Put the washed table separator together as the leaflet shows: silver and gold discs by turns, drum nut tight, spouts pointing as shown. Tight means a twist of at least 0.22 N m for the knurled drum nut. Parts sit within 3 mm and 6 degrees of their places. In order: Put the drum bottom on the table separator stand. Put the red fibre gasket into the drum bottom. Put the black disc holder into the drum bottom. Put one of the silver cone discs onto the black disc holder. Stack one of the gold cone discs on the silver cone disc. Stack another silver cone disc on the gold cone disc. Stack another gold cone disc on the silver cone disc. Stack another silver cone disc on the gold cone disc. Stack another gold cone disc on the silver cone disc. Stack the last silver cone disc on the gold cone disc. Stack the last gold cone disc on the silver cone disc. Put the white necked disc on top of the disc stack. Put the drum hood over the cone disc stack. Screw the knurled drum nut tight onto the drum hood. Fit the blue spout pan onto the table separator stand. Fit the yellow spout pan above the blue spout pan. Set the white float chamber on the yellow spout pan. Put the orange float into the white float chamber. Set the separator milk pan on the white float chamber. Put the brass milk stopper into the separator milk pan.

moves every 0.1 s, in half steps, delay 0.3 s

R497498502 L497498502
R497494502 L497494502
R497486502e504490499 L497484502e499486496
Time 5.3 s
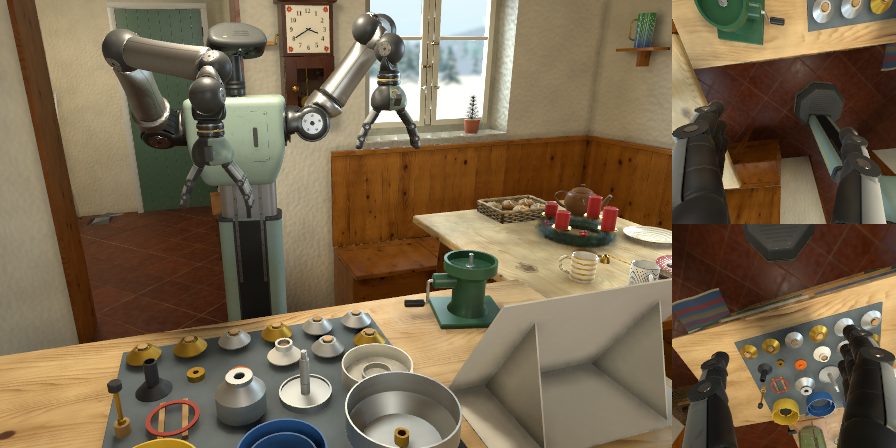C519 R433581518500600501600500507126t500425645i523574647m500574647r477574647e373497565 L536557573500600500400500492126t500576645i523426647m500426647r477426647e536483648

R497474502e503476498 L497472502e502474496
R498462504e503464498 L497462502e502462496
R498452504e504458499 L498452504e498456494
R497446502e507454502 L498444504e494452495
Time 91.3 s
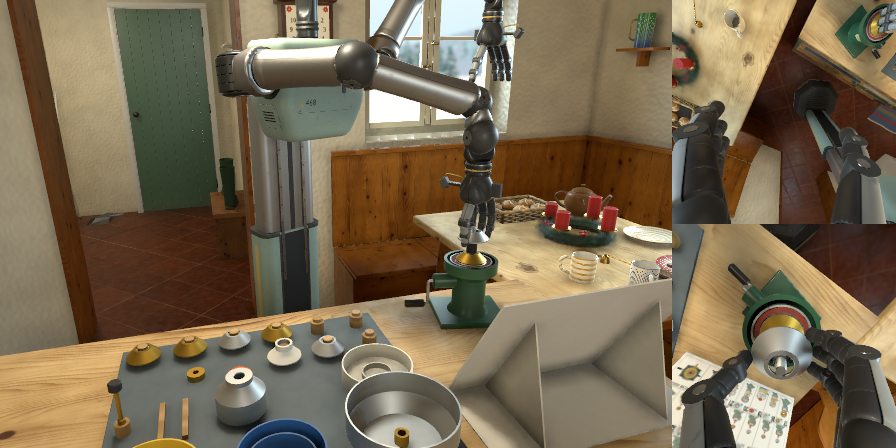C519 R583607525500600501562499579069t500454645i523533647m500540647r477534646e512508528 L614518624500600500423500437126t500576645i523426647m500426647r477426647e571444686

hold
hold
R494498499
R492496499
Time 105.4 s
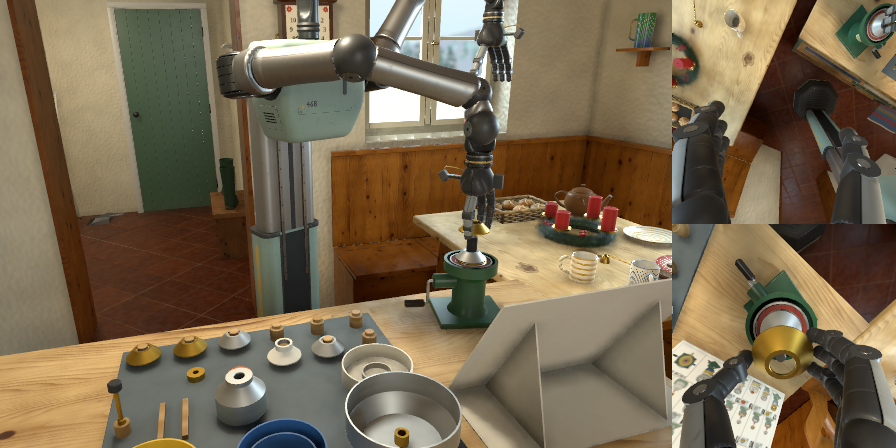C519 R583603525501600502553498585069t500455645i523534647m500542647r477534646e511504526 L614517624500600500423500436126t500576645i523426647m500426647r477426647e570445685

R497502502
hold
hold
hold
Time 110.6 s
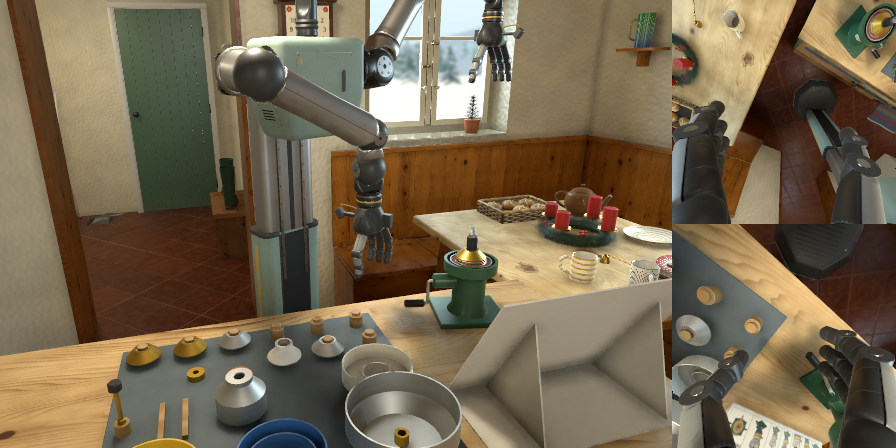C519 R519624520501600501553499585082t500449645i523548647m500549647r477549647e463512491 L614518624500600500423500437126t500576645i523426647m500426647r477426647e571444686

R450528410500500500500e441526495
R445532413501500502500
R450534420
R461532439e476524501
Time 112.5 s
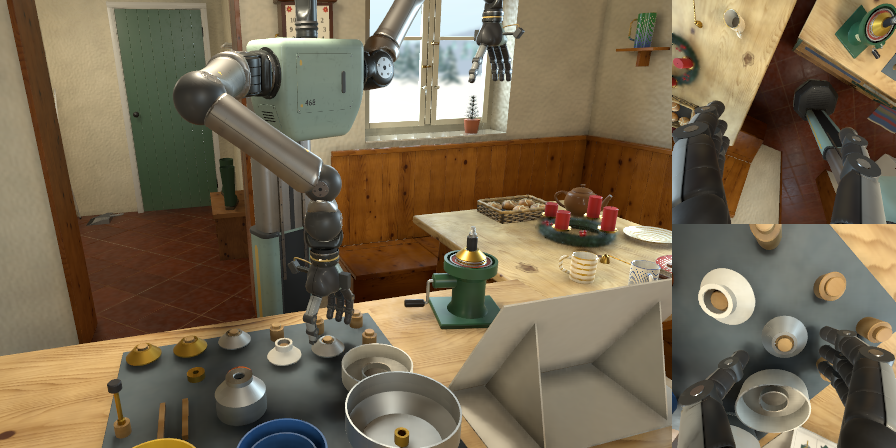C519 R495641480500600501553499585082t500449645i523548647m500549647r477549647e437521488 L614518624500600500423500437126t500576645i523426647m500426647r477426647e571444686

R502540506
R501548504
R501544502
R500532503
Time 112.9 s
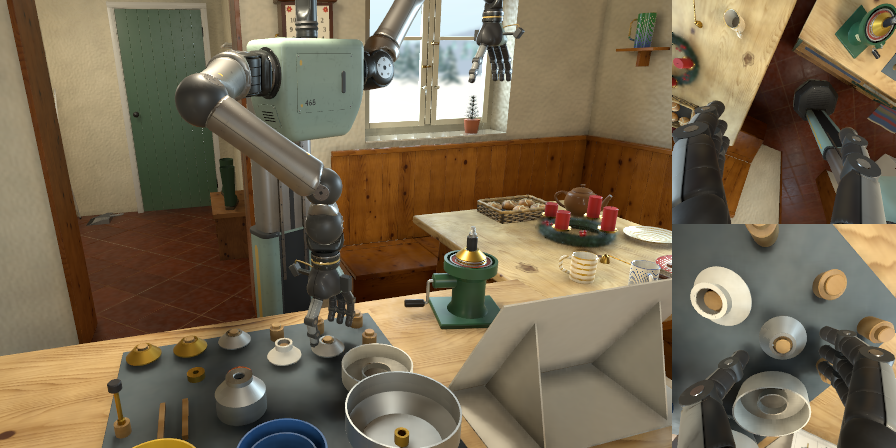C519 R495642480501600502553498585082t500449645i523548647m500549647r477549647e438522488 L614518624500600500423500437126t500576645i523426647m500426647r477426647e571444686

R497516502
R497504502
hold
hold
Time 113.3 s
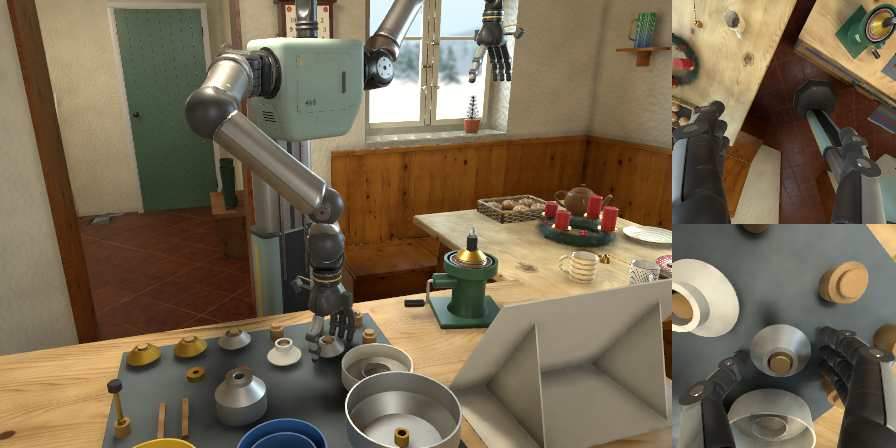C519 R496652481501600502554498584082t500449645i523548647m500549647r477549647e441528489 L614518624500600500423500437126t500576645i523426647m500426647r477426647e571444686

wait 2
Rt500504500i500497500m500497500r500496500
Rt500505500i500496500m500495500r500495500
Rr500495500
Rt500503500i500496500m500495500r500495500
Rt500502500i500495500m500495500r500495500
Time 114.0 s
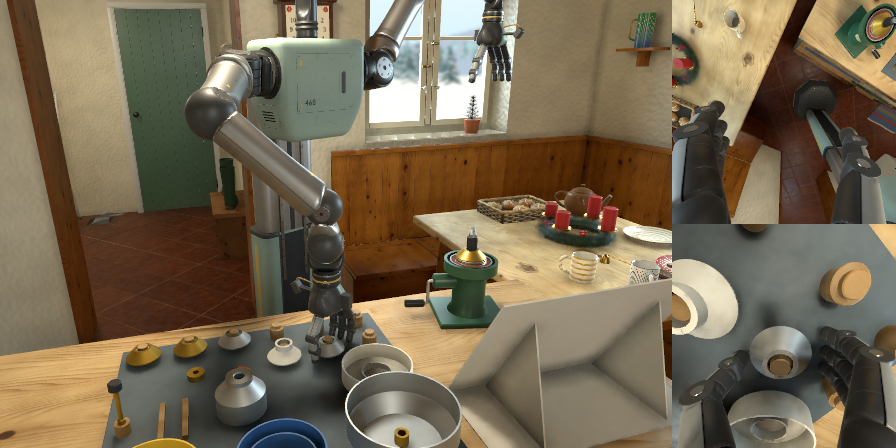C519 R496653481501600502554498584082t500449645i523548647m500549647r477548647e441529489 L614518624500600500423500437126t500576645i523426647m500426647r477426647e571444686

Rt500502500m500495500r500495500
Rt500503500i500495500m500495500r500495500
Rt500499500i500495500m500500499r500495500
Ri500495500m500501500r500495500
Ri500495500r500495500
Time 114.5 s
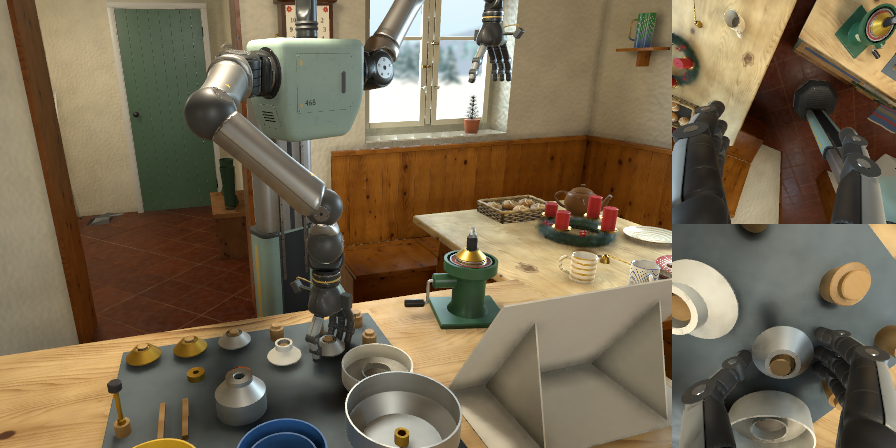C519 R496653481501600502554498584070t500454645i523541647m500542647r477540647e441529489 L614518624500600500423500437126t500576645i523426647m500426647r477426647e571444686

Ri500495500r500495500
Ri500495500r500495500
Ri500495500r500500499
Ri500494500r500501500
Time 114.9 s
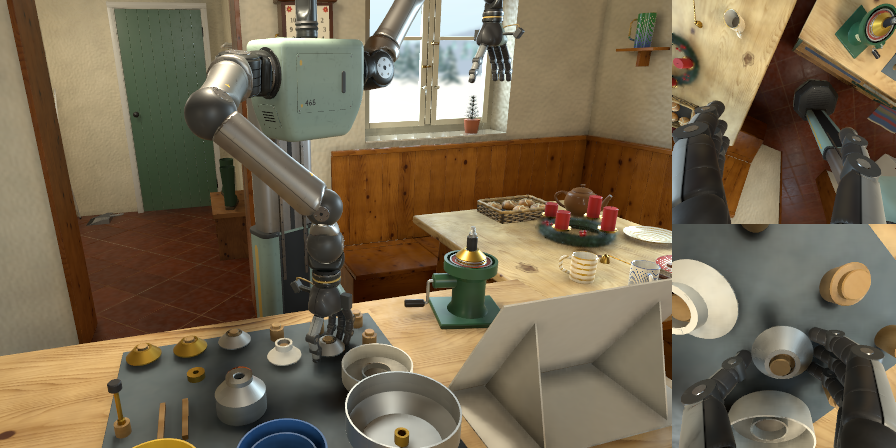C519 R496653481501600502554498584072t500453645i523536647m500542647r477535647e441529489 L614518624500600500423500437126t500576645i523426647m500426647r477426647e571444686

Rt500502500i500499500r500499500
Rt500506500i500498499m500498500r500497500
Ri500499499
Ri500498499m500498500
Rm500498500r500496500
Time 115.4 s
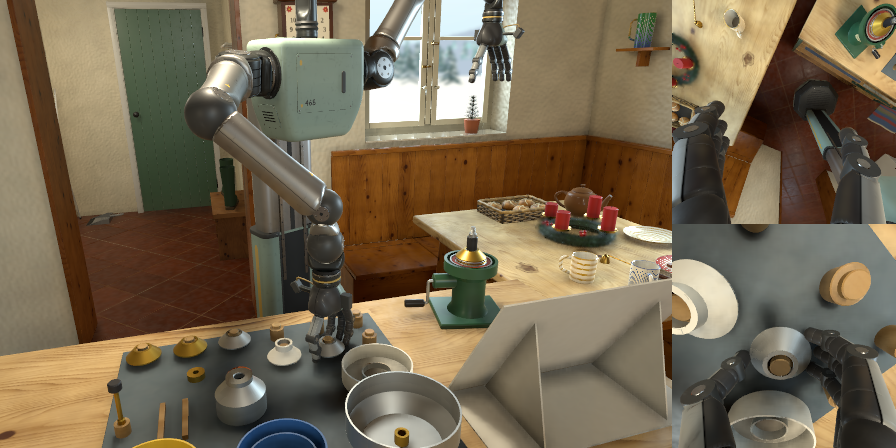C519 R496653481501600502554498584073t500452645i523532647m500542647r477533647e441529489 L614518624500600500423500437126t500576645i523426647m500426647r477426647e571444686

Ri500497500
hold
R498488501
R498468501
R505444504
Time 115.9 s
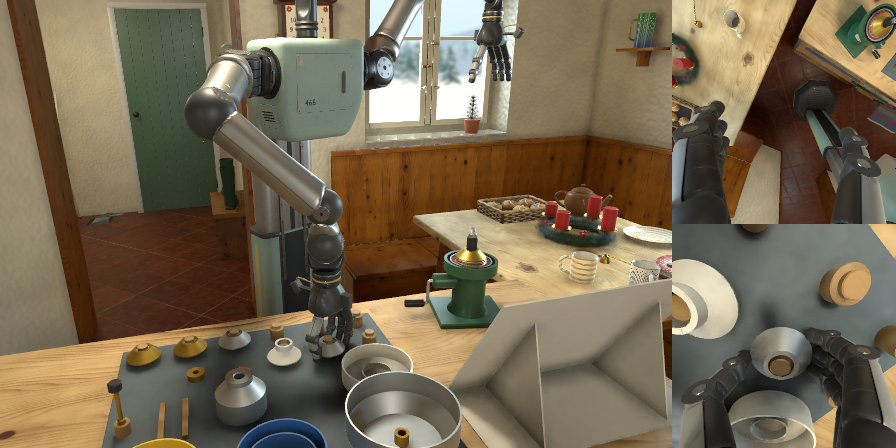C519 R496653481501600502554498584069t500453645i523532647m500540647r477533647e441529489 L614518624500600500423500437126t500576645i523426647m500426647r477426647e571444686

R515420509e495456494
R532412518e506450495
R552416528500500500500e530458497
R567424537
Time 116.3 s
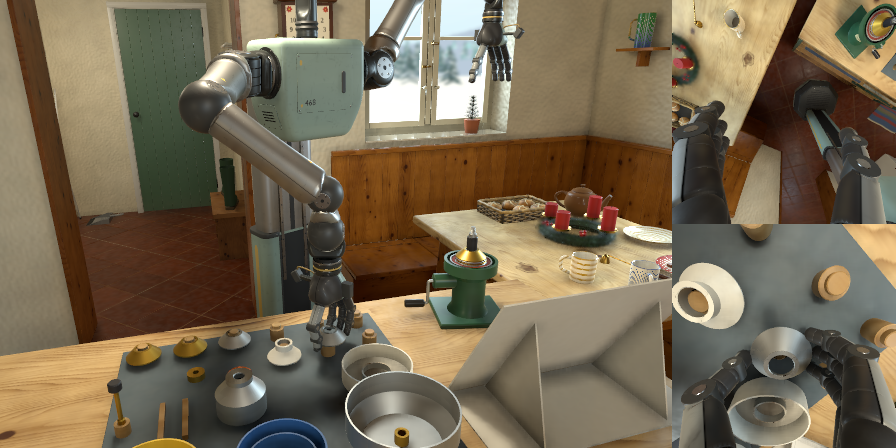C519 R497644482501600502554498584069t500453645i523532647m500540647r477533647e439525488 L614518624500600500423500437126t500576645i523426647m500426647r477426647e571444686

R576428540
R577436541
R579438543
R580438544
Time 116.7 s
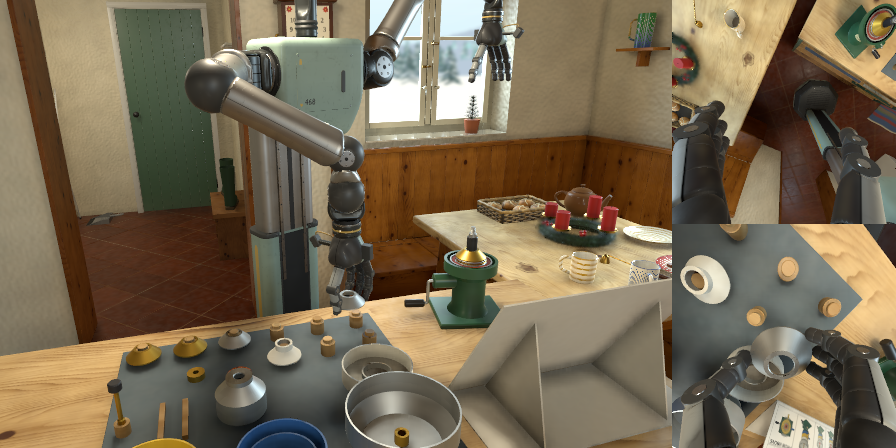C519 R509626488501600502554498584069t500453645i523532647m500540647r477533647e443516488 L614517624500600500423500437126t500576645i523426647m500426647r477426647e571444686

R577442544e575474518
R579444543e574470521
R581444543e580462529
R583446545e581452536
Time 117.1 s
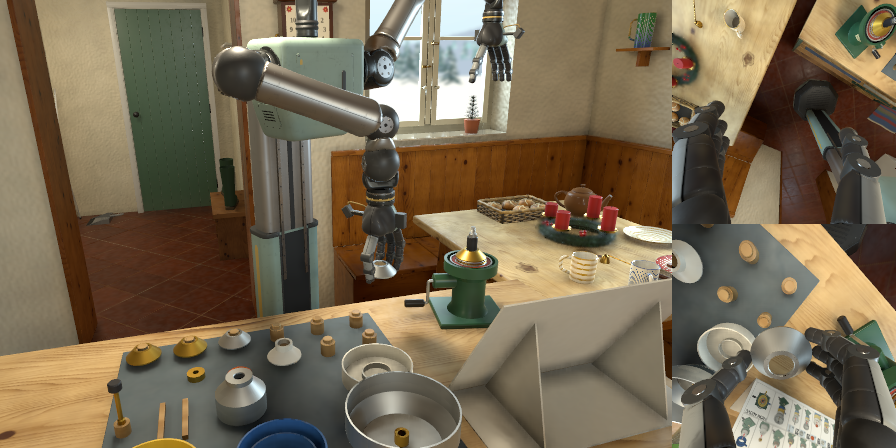C519 R527613497501600502553498584069t500453645i523532647m500540647r477533647e457511489 L614518624500600500423500437126t500576645i523426647m500426647r477426647e571444686

R583448545
R583450545
R587452547e581466556
R587460547e583468565
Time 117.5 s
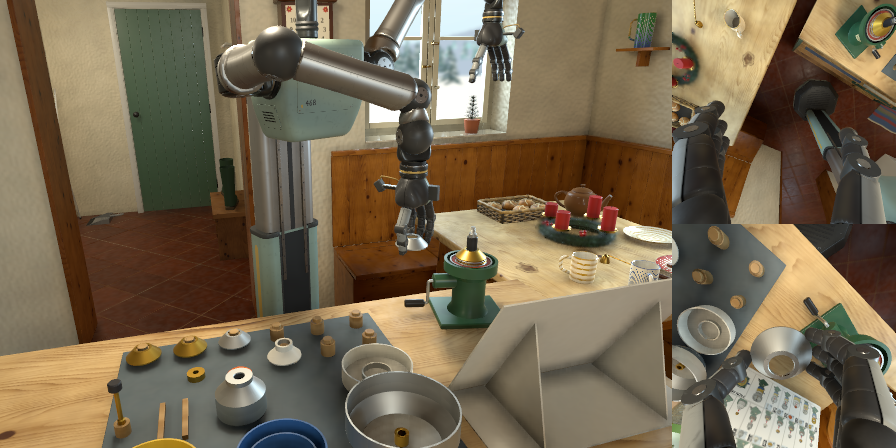C519 R545601506501600502553498585069t500453645i523532647m500540647r477533647e474502496 L614518624500600500423500437126t500576645i523426647m500426647r477426647e571444686

R590468547499500498500e581484569
R588488548e582508573
R586512545e582526580
R567538537
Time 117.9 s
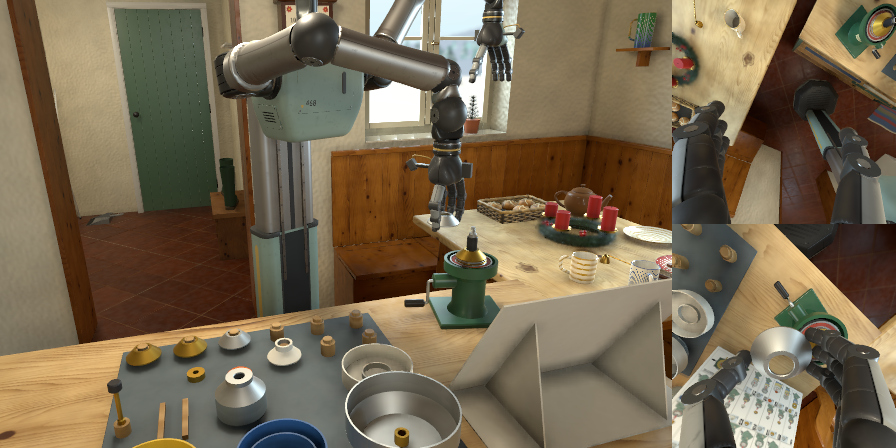C519 R565592516501600502553498584069t500453645i523532647m500540647r477533647e492495507 L614518624500600500423500437126t500576645i523426647m500426647r477426647e571444686

R539554521
R513558507
R501550502500500497500
R494534499
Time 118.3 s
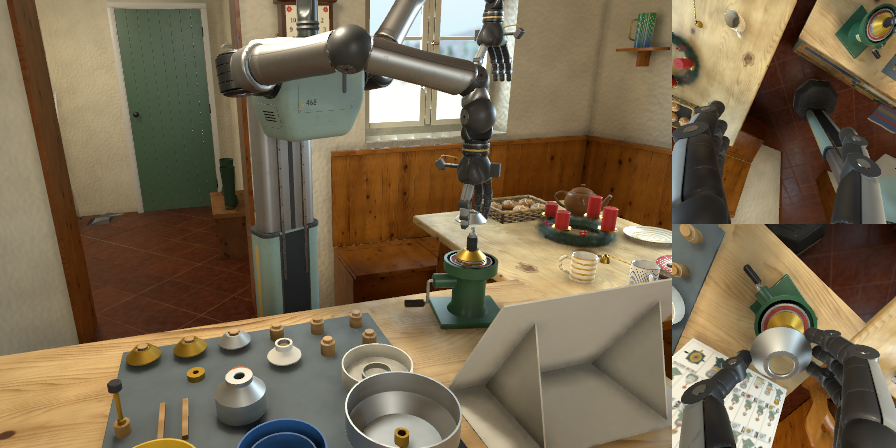C519 R582597525501600502553498585069t500453645i523532647m500540647r477533647e508500523 L615518624500600500423500437126t500576645i523426647m500426647r477426647e571444686

R496518501
R496508501
R497502502
hold
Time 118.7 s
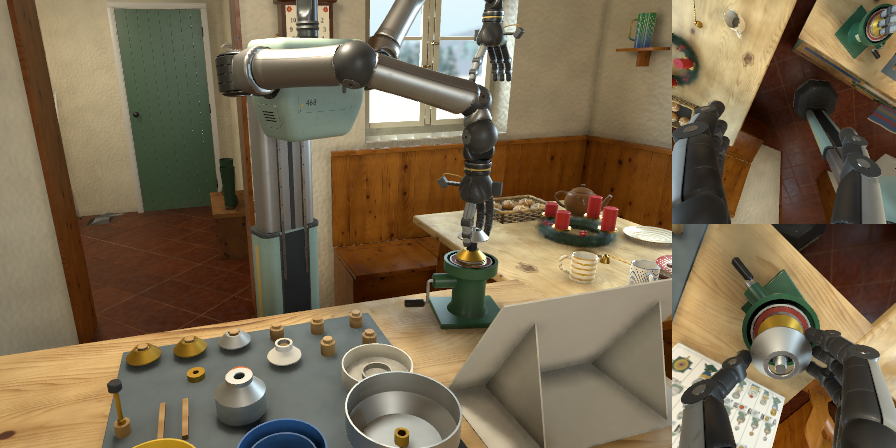C519 R583607525501600502553498585069t500453645i523532647m500540647r477533647e511507526 L614517624500600500423500437126t500576645i523426647m500426647r477426647e571444686

hold
hold
hold
hold
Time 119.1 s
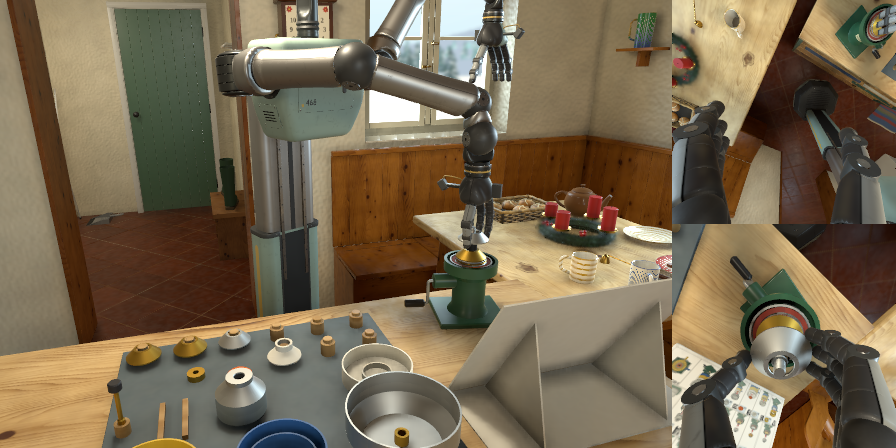C519 R583607526501600502553498585069t500453645i523532647m500540647r477533647e512508526 L614518624500600500423500436126t500576645i523426647m500426647r477426647e571444686

R493496501
hold
hold
hold
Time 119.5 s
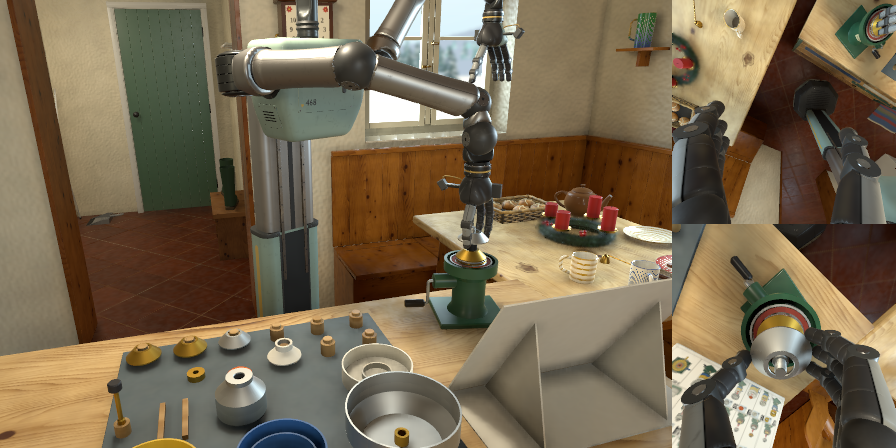C519 R583607525502600502553498585069t500453645i523532647m500540647r477533647e511508526 L614518624500600500423500437126t500576645i523426647m500426647r477426647e571444686

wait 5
R493510501502500499500
R493522501
R494526499
R497524500500500497500
R496528501
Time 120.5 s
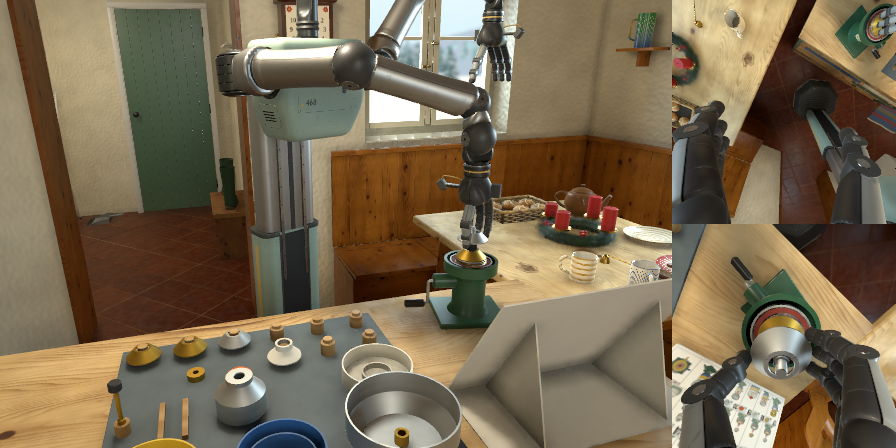C519 R583607525502600502553498585069t500453645i523532647m500540647r477533647e511509525 L614518624500600500423500437126t500576645i523426647m500426647r477426647e571444686

R496526501
R496518501
R496510501
R496504501
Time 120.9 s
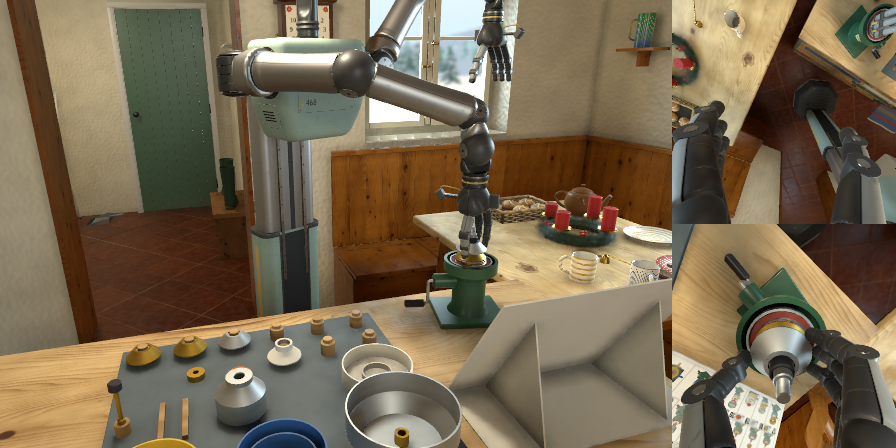C519 R582614525503600503553496585069t500453645i523532647m500540647r477533647e511513525 L614518624500600500423500437126t500576645i523426647m500426647r477426647e571444686

hold
hold
Rt500503500i500498500r500497499
R497496500t500501500i500499500m500499500r500499500
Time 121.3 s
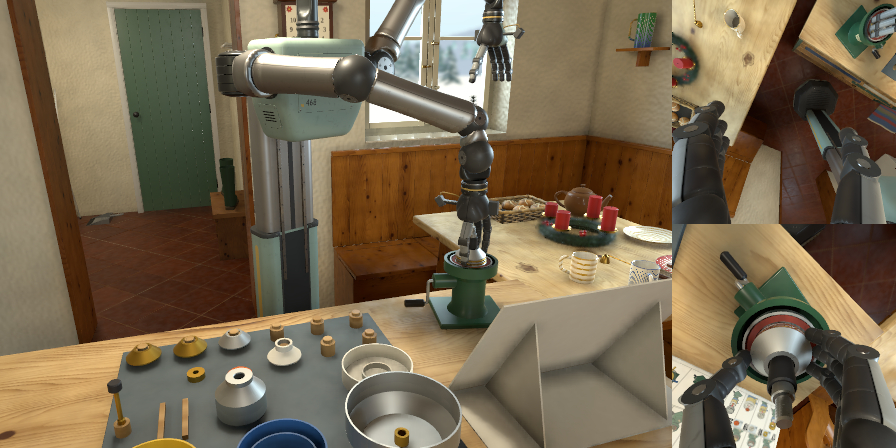C519 R582618525503600503553496585069t500453645i523532647m500540647r477533647e511515526 L614518624500600500423500437126t500576645i523426647m500426647r477426647e571444686

Rt500499500i500501500m500501500r500501500
R496494501
R496478501t500499500i500501500m500502500r500501500
R494454499t500499500i500502500m500502500r500501500
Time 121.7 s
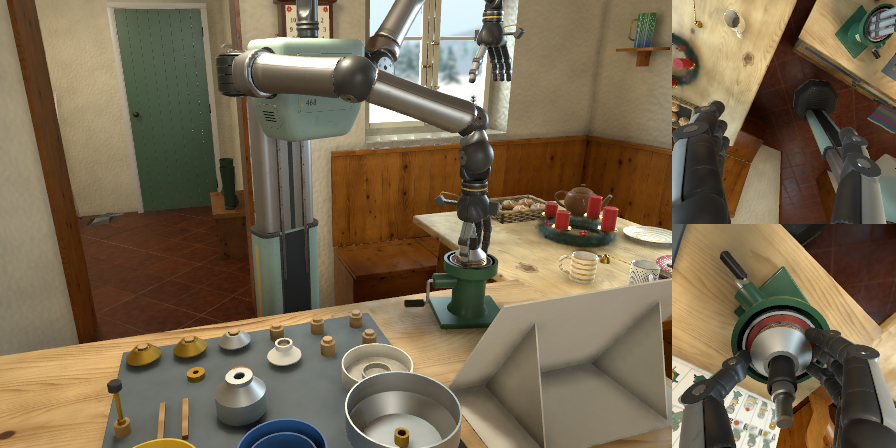C519 R582617525503600503553496585070t500453645i523532647m500540647r477533647e511515526 L614518624500600500423500437126t500576645i523426647m500426647r477426647e571444686

R490428500t500496500i500503500m500504500r500504500
R482412499t500493500i500509500m500507500r500509500
R465408494i500512500r500512500
R445420487501498502500t500496500i500513500r500512500
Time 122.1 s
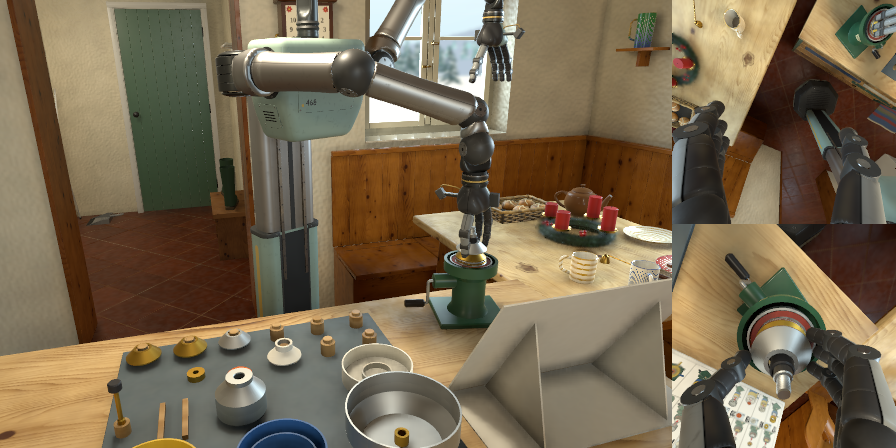C519 R582611525503600503553496584073t500452645i523534647m500542647r477534647e510512525 L614518624500600500423500437126t500576645i523426647m500426647r477426647e571444686

R421456480501496502500t500499500
R405494475501496502500t500501500
R395514472500496500500t500502500
R396522474500494500500t500503500e422500444
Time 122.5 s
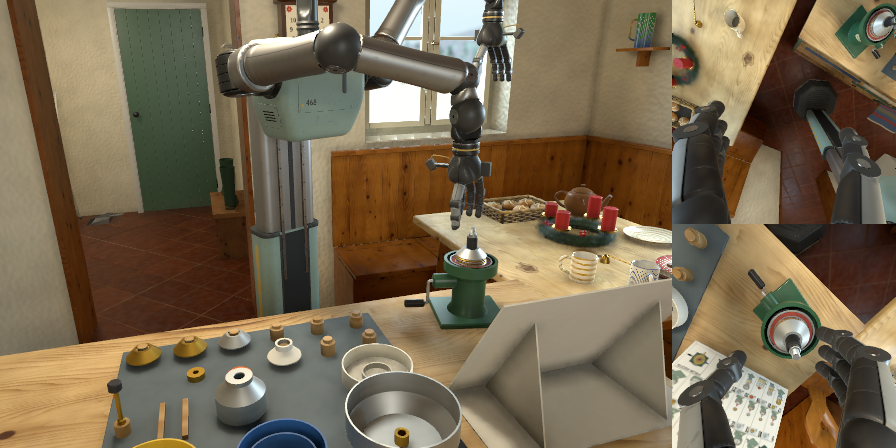C519 R574593523503600502552496585085t500446645i523546647m500548647r477547647e502499516 L614518624500600500423500437126t500576645i523426647m500426647r477426647e571444686

R396524474500494503500e423500453
R398526476500494503500e425506459
R398526476500494500500e419510461
R396528474500494500500e415510465
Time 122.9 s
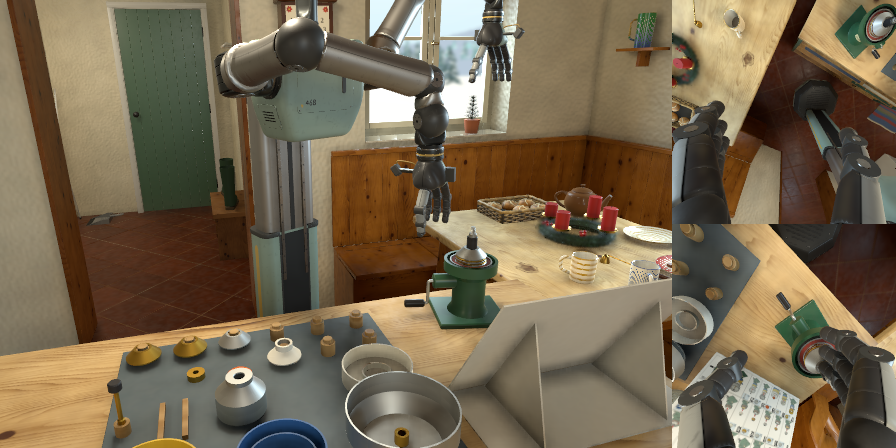C519 R552597517503600502549496587083t500448645i523549647m500548647r477549647e484498502 L614518624500600500423500437126t500576645i523426647m500426647r477426647e571444686

R395530472501494502500
R398528473501494502500
R396528474498494501500
R398528476498494501500
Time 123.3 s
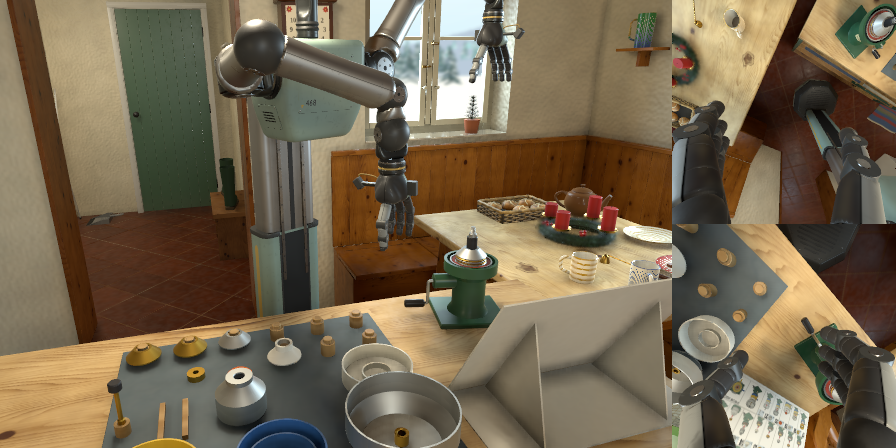C519 R530603512502600502545497589082t500448645i523549647m500548647r477549647e466499493 L614518624499600500423500437126t500576645i523426647m500426647r477426647e571444686

R399530474500494500500e407510491
R396530474500494500500
R396530474498494501500
R400530476501494502500
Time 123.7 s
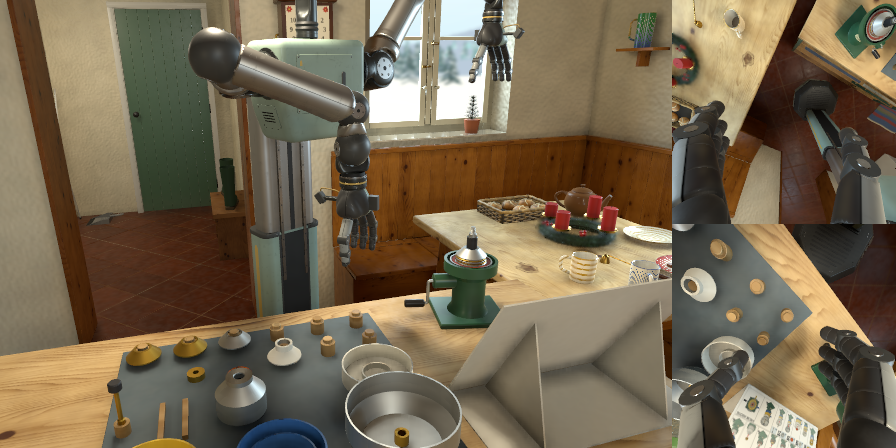C519 R511608507502600502542497591082t500448645i523549647m500548647r477549647e446502488 L614518624500600500423500437126t500576645i523426647m500426647r477426647e571444686

R400530476501494502500e403530515
R399530474498494501500e403534522
R399530474498494501500
R400530476500494500500e407526534
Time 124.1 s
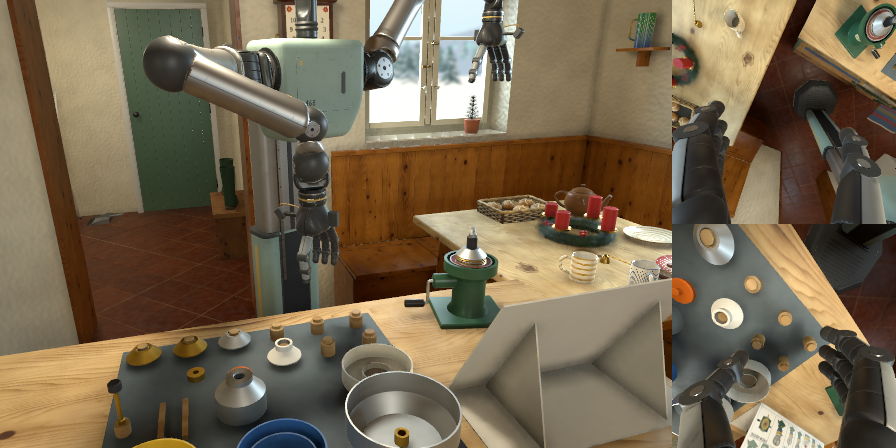C519 R486616500502600503537497593082t500448645i523549647m500548647r477549647e425506489 L614518624500600500423500437126t500576645i523426647m500426647r477426647e571444686

R400530476500494500500e412524543
R398532476498494501500
R402530478498494501500
R402534478500494500500
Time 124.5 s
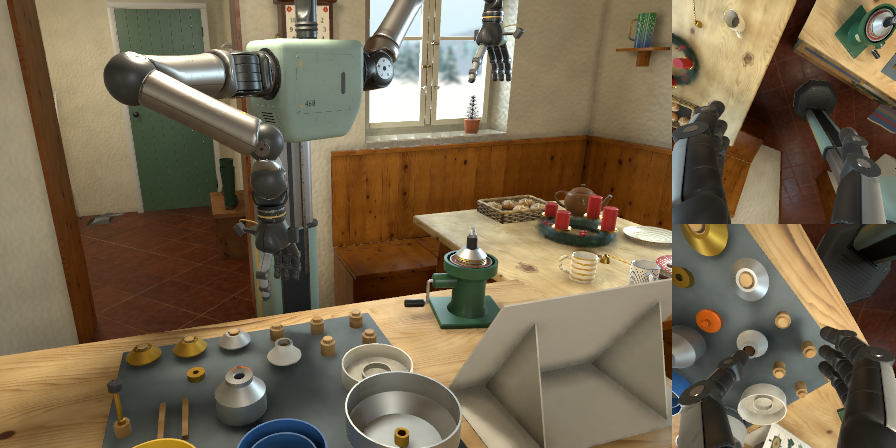C519 R465623494501600502533497594082t500448645i523549647m500548647r477549647e403512495 L614518624500600500423500437126t500576645i523426647m500426647r477426647e571445686

R400534476500494500500
R402534478498496501500
R408534480498496501500
R417534481
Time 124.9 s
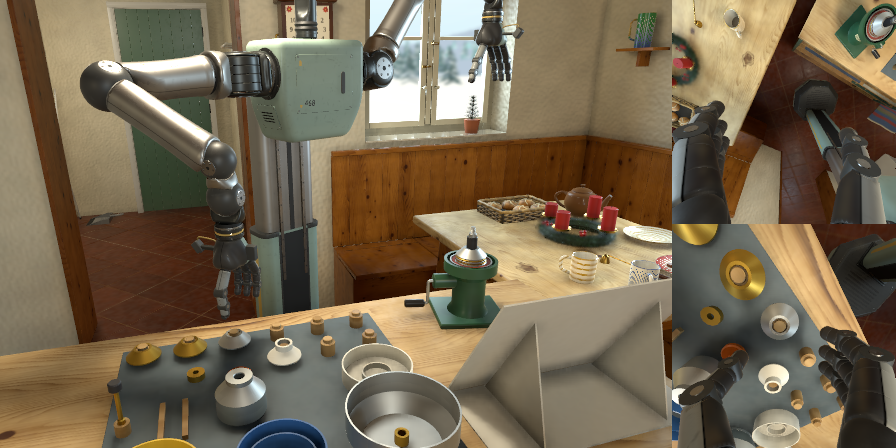C519 R443630489501600502528498596082t500448645i523549647m500548647r477549647e386516505 L614517624500600500423500437126t500576645i523426647m500426647r477426647e571444685

R438528485500498500500
R459520489
R476512496498498501500
R490506500
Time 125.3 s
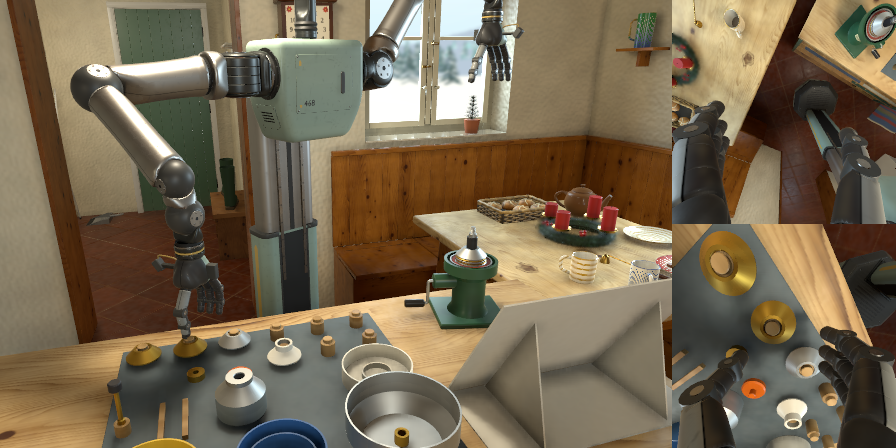C519 R424638484500600502526498597082t500448645i523549647m500548647r477549647e377517513 L614517624500600500423500437126t500576645i523426647m500426647r477426647e571444685

hold
hold
hold
hold
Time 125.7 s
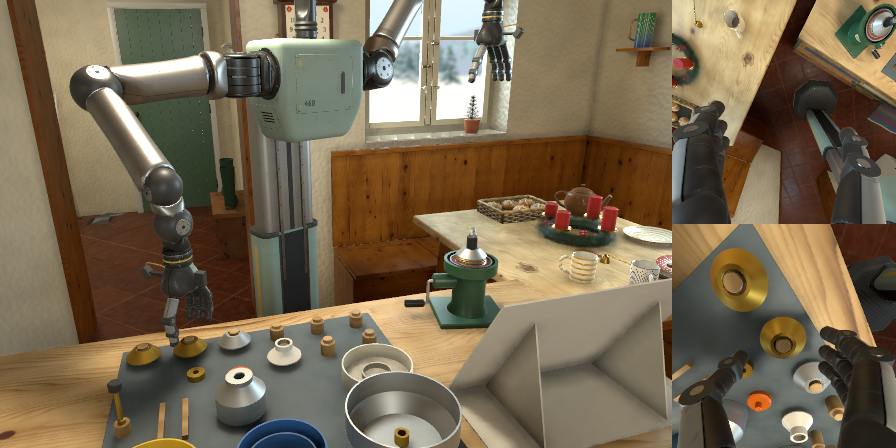C519 R419641482500600502525498597082t500448645i523549647m500548647r477549647e376517515 L614517624500600500423500437126t500576645i523426647m500426647r477426647e571444685

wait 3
R502500503
R504500505
hold
hold
R500518503
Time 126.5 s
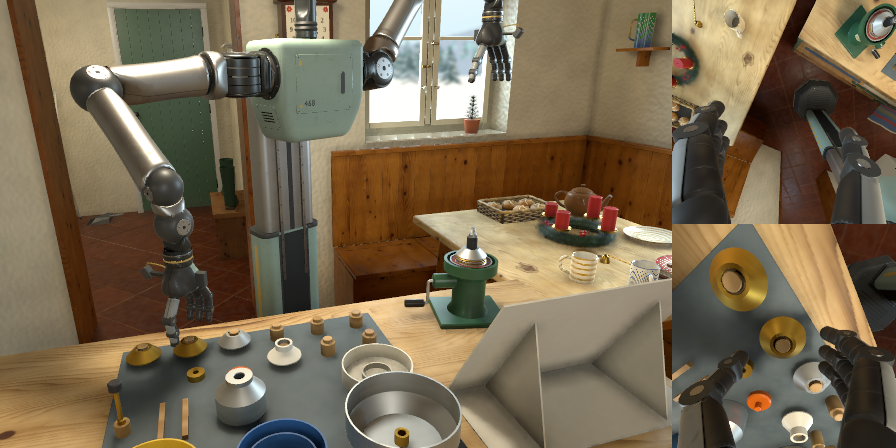C519 R420641483500600502525498597082t500448645i523549647m500548647r477549647e376518514 L614517624500600500423500437126t500576645i523426647m500426647r477426647e571444685

R500538503500500497500
R501546502
R501542502
R501528502e515514491
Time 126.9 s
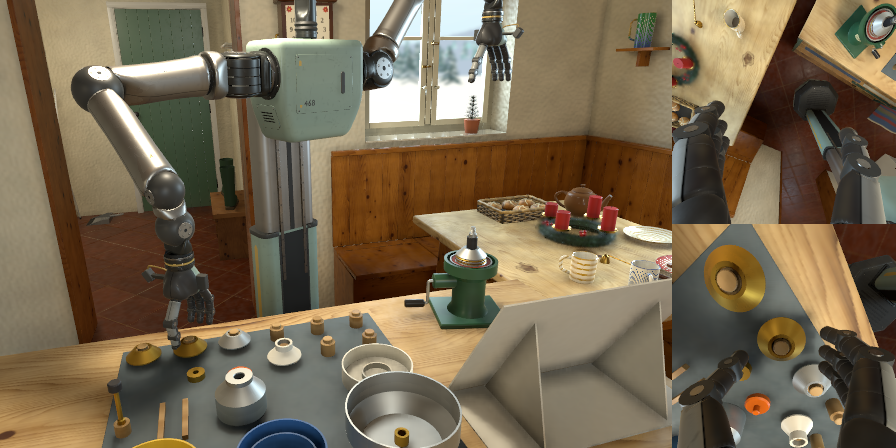C519 R420644483500600502525498597082t500448645i523549647m500548647r477549647e377518513 L614517624500600500423500437126t500576645i523426647m500426647r477426647e571444685

R498514501
hold
R501498502
hold
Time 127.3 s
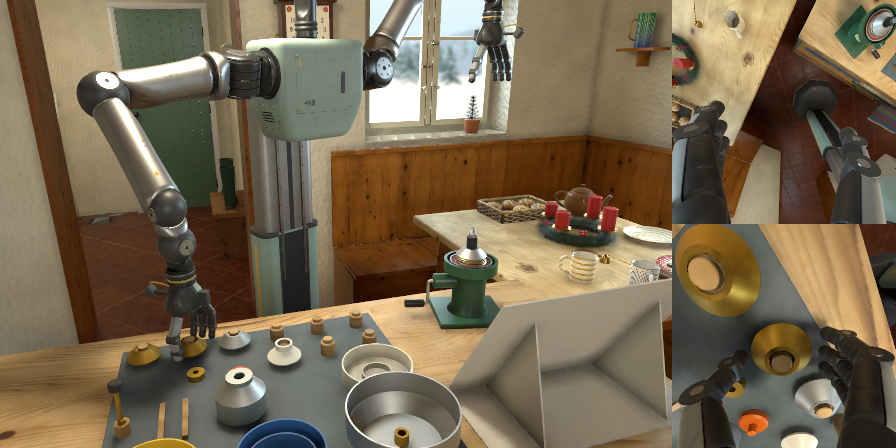C519 R420652483501600502525498597082t500448645i523549647m500548647r477549647e382520509 L614517623500600500423500437126t500576645i523426647m500426647r477426647e571444685

hold
hold
Rt500504500i500498500m500497500r500498500
Rt500505500i500496500m500496500r500496500
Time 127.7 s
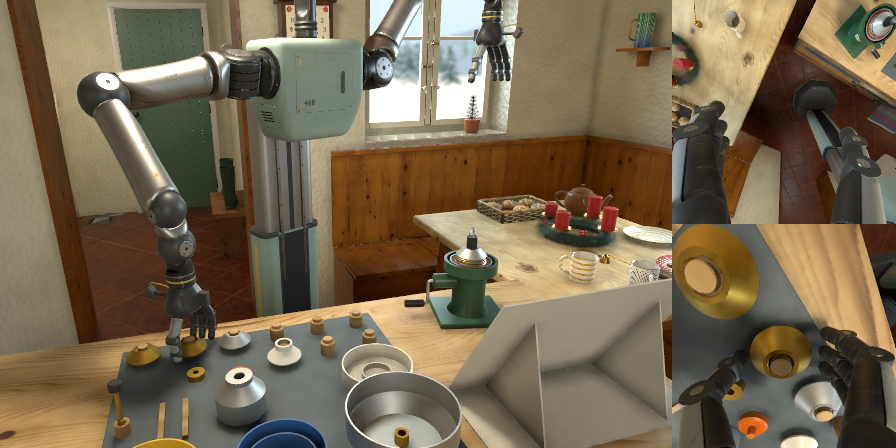C519 R420652483501600502525498597082t500448645i523549647m500548647r477549647e382521509 L614517624500600500423500437126t500576645i523426647m500426647r477426647e571444685

Rm500496500
Rt500503500i500496500m500495500r500496500
Rt500502500i500496500m500495500r500496500
Rt500502500i500496500m500495500r500496500
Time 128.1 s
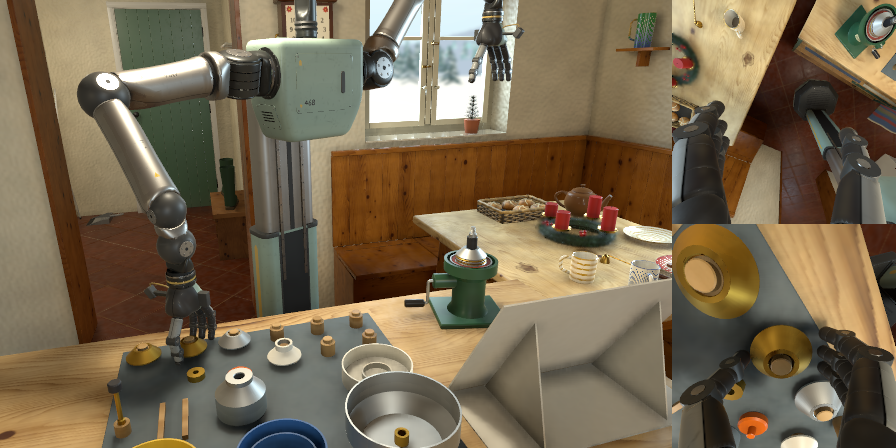C519 R420652483501600502525498597077t500452645i523547647m500546647r477547647e382521509 L614517624500600500423500437126t500576645i523426647m500426647r477426647e571444685

Rt500503500i500496500m500495500r500496500
Rt500503500i500495500m500495500r500495500
Rt500499500m500500499r500495500
Ri500495500m500501500r500495500
Ri500495500r500495500
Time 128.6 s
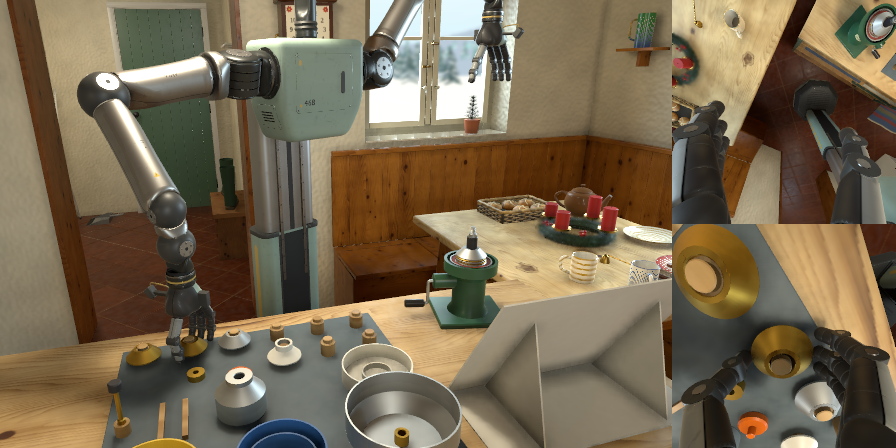C519 R420652483501600502525498597070t500454645i523542647m500541647r477542647e382521509 L614517624500600500423500437126t500576645i523426647m500426647r477426647e571444685

Ri500495500r500495500
Ri500495500r500495500
Ri500494500r500494500
Ri500500499r500494500
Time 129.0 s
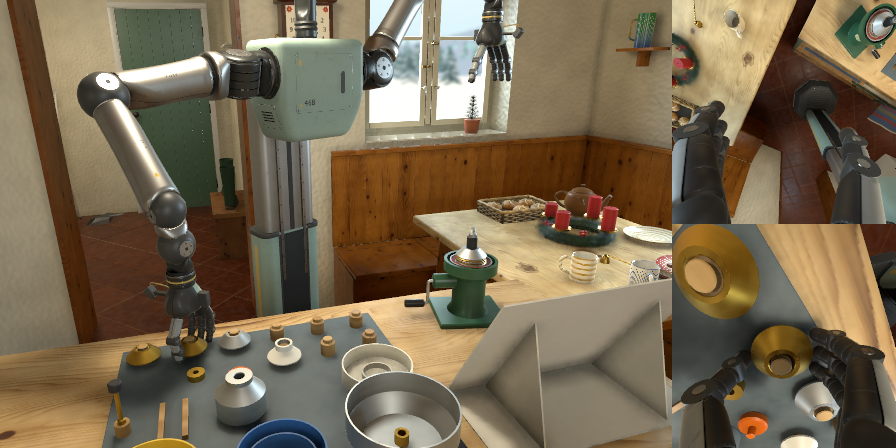C519 R420652483501600502525498597071t500453645i523537647m500542647r477537647e382521509 L614517624500600500423500437126t500576645i523426647m500426647r477426647e571444685

Rt500501500i500499500r500499500
Rt500506500i500498499m500498500r500499499
hold
Ri500497499r500498499
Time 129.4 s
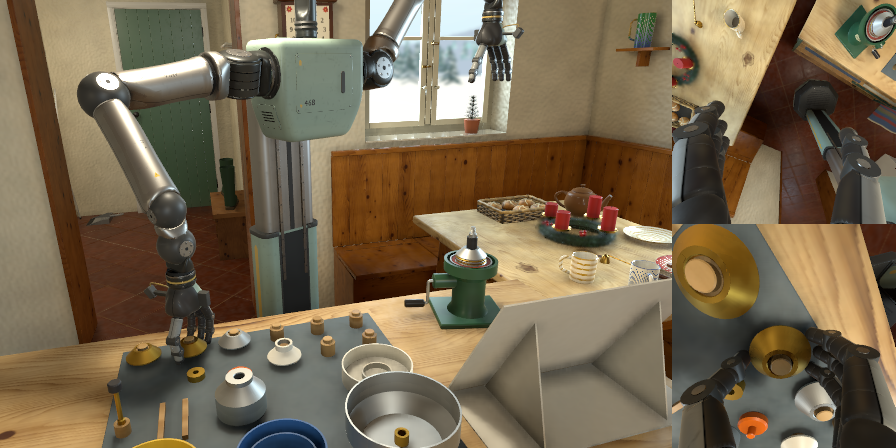C519 R420652483501600502525498597072t500452645i523533647m500542647r477532647e382521509 L614517624500600500423500437126t500576645i523426647m500426647r477426647e571444685

Rm500498500
Ri500496500r500497500
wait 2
R500476503
R502454503
R515442506
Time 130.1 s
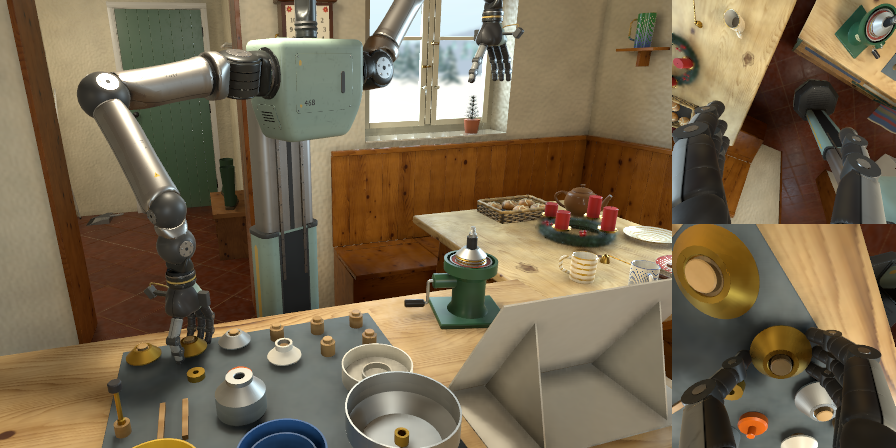C519 R420652483501600502525498597069t500453645i523533647m500540647r477532647e382521509 L614517624500600500423500437126t500576645i523426647m500426647r477426647e571444685

R533438513
R561440516
R584446524
R596450527
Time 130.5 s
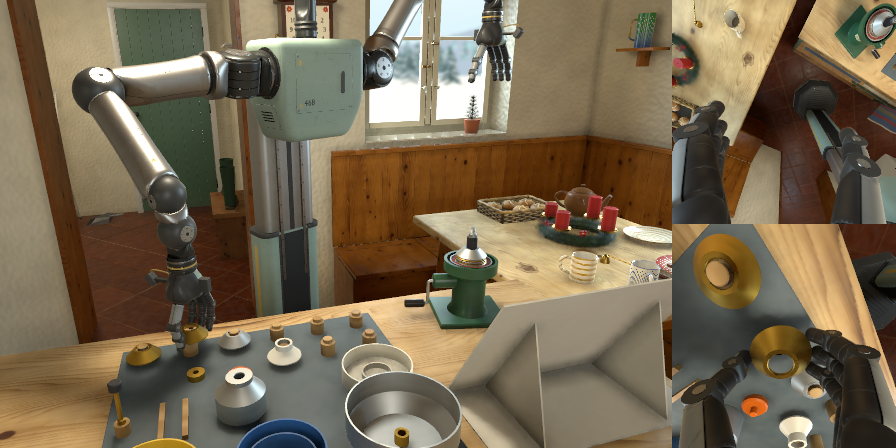C519 R421645483501600502525498597069t500453645i523533647m500540647r477532647e378518513 L614517624500600500423500437126t500576645i523426647m500426647r477426647e571444685

R599454527
R599458527
R600458528
R600458528e575494450
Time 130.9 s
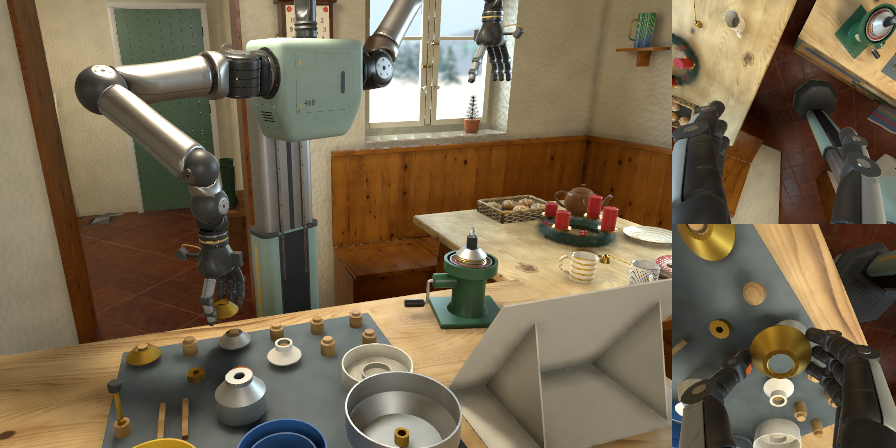C519 R441631488501600502525498597069t500453645i523533647m500540647r477532647e381518510 L614517624500600500423500437126t500576645i523426647m500426647r477426647e571444685

R600460528e583492451
R599460527
R602460530
R602462530
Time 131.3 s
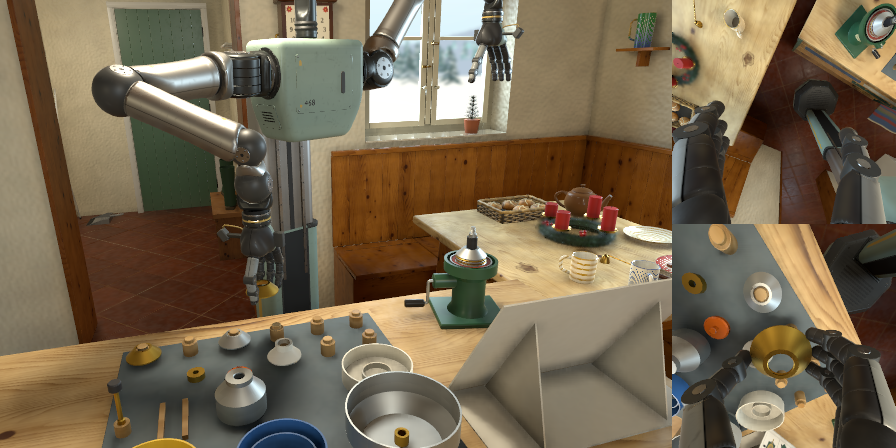C519 R462623494501600502525498597069t500453645i523533647m500540647r477532647e394518500 L614517624500600500423500437126t500576645i523426647m500426647r477426647e571444685

R603462529e607480468
R600464528e609464474
R602462527e613454483
R600464528e611462493
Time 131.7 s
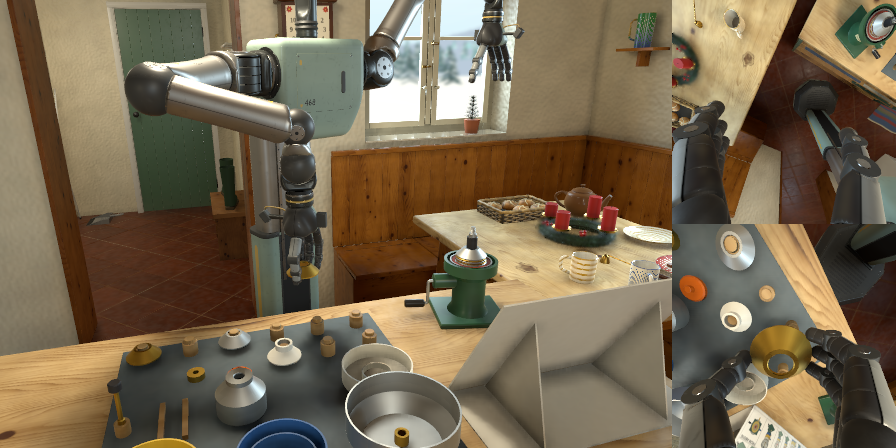C519 R485615500501600502525498597069t500453645i523533647m500540647r477532647e414517491 L614518624500600500423500437126t500576645i523426647m500426647r477426647e571444686

R602466530e610462501
R602470530e611462510
R602468527500500497500e605470518
R600470528e600470524
